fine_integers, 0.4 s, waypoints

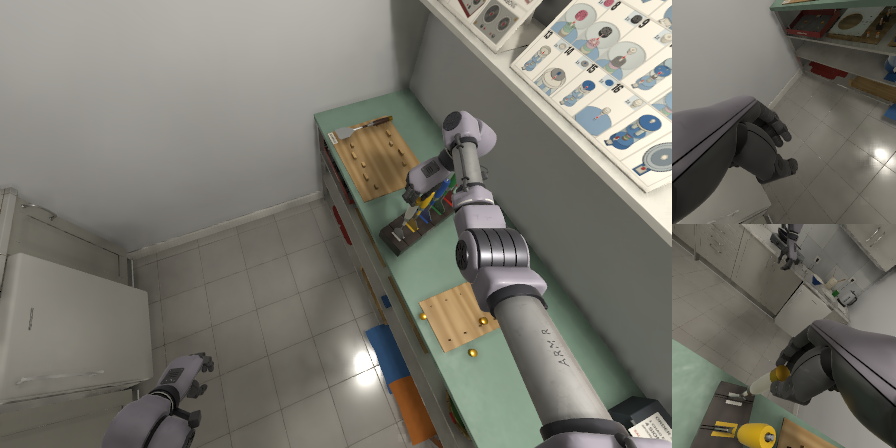R 598 -293 326, 1 0 -100, -28 96 0, 19, tips 15 28 125, 22 64 126, 5 62 125, -11 40 66, -27 38 59. L 195 337 214, -21 0 -98, -98 4 21, 26, tips 15 -26 124, 22 -68 126, 5 -68 126, -11 -40 66, -27 -38 59. Base. Camera 221 -7 993, 44 -5 -90, -11 -99 0
59791,-29310,32588,-4494,31032,5,1947,1506,2830,12468,2193,6365,12558,500,6188,12530,-1132,4015,6566,-2711,3790,5934,19465,33686,21356,20657,-21448,-2156,2647,1460,-2619,12409,2231,-6761,12560,500,-6770,12560,-1129,-3982,6560,-2709,-3782,5919,0,0,0

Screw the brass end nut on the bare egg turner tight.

59791,-29250,32564,3173,31200,-30,171,1603,4421,11951,2143,5702,12276,500,5725,12231,-1135,4016,6132,-2711,3791,5605,19483,33683,21365,20655,-21450,-2153,2667,1458,-2609,12410,2255,-6764,12559,500,-6776,12557,-1150,-3986,6515,-2743,-3793,5858,-13,-19,0
